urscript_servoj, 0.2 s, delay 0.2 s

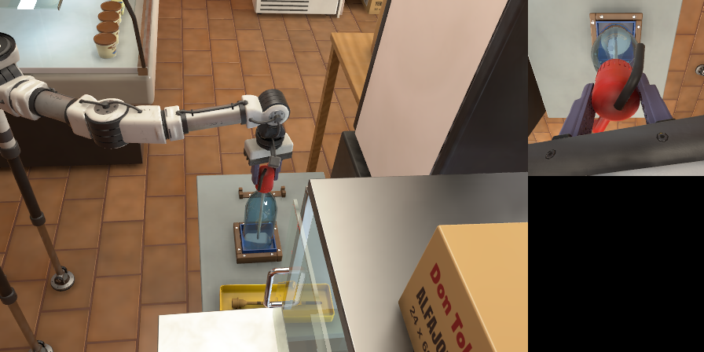R joints 35 96 -88 47 93 -96 -97, 910 -140 288, 0 0 -100, -95 -32 0, 45. Torso joints 674. Camera 810 -1041 1196, 8 70 -71, 100 -2 8
servoj([0.6143, 1.6758, -1.5301, 0.8125, 1.6169, -1.6739, -1.6959])
rq_move(151)
set_torso([0.674])

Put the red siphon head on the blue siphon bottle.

servoj([0.6153, 1.6733, -1.5275, 0.8108, 1.6151, -1.6745, -0.7648])
rq_move(174)
